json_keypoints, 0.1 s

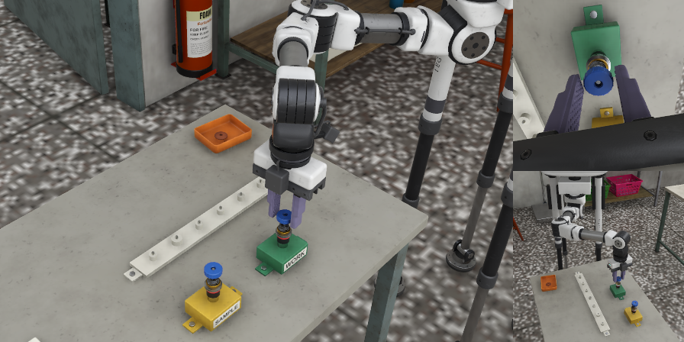R 799 242 99, 1 1 -100, -44 90 0, 34. Base. Camera 1287 1010 909, -38 -68 -62, -89 46 4
{"arm": {"points": [797.5, 241.2, 219.0, 810.7, 217.8, 99.0, 787.1, 265.9, 99.0]}, "base": [0.0, 0.0, 0.000]}

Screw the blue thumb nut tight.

{"arm": {"points": [797.8, 240.8, 219.0, 805.9, 234.7, 99.0, 791.9, 248.9, 99.0]}}
